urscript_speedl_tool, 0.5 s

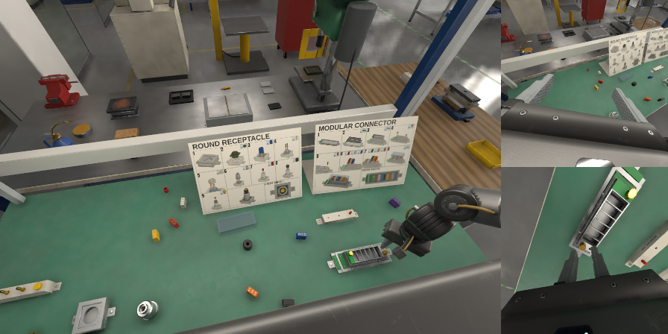R 456 733 238, 0 100 0, -82 0 57, 25. L -547 354 81, 26 49 83, 92 13 -36, 110. Base. Head -11 52. Camera 828, 0 79 62, 100 0 0

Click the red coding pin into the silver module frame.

speedl(in_tool([-0.044, 0.060, -0.011, 0.00, 0.01, -1.75]), a=5) # right
rq_move(175) # right
speedl(in_tool([0.000, 0.000, 0.000, 0.00, 0.00, 0.00]), a=5) # left
rq_move(0) # left
set_base([0.000, 0.000, 0.000])
set_head([0.00, 0.00])
